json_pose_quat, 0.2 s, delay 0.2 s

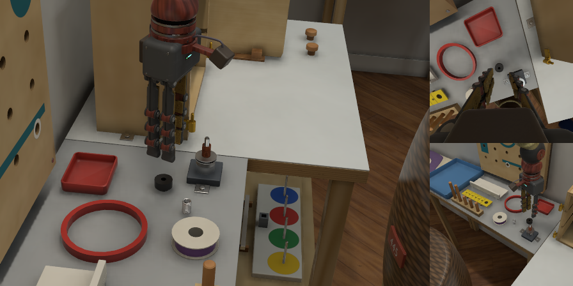R 517 -199 93, 1 0 -100, -47 -88 0, 40. Camera 525 631 629, -8 -83 -55, -100 6 6
{"arm": {"position": [0.517, -0.199, 0.093], "rotation": [0.001, 0.970, -0.243, 0.006], "gripper": 0.040}}

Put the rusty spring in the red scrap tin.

{"arm": {"position": [0.459, -0.226, 0.099], "rotation": [-0.004, 0.969, -0.247, 0.000], "gripper": 0.028}}
